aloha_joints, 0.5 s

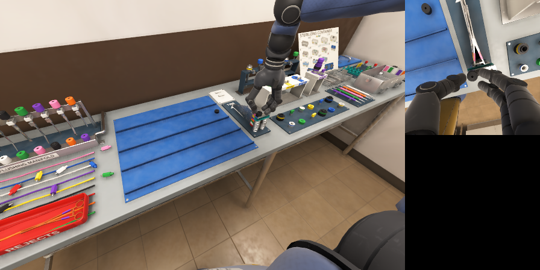R joints 142 54 -138 120 -74 22 -116, 629 -405 132, 0 0 -100, -12 -99 0, 25, tips 0 -25 176, 15 23 178, -15 23 178. Torso joints 602. Base. Head -14 44. Camera 134 -27 537, 69 -17 -70, -24 -97 0
[2.483, 0.949, -2.411, 2.100, -1.295, 0.389, -2.029, 0.17, 0.000, -0.025, 0.176, 0.015, 0.023, 0.178, -0.015, 0.023, 0.178, 0.602, 0.000, 0.000, 0.000, -0.246, 0.770]

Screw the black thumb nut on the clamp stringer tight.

[2.493, 0.937, -2.449, 2.105, -1.258, 0.384, -2.848, 0.17, 0.000, -0.024, 0.176, 0.015, 0.023, 0.178, -0.015, 0.023, 0.178, 0.603, 0.000, 0.000, 0.000, -0.244, 0.771]
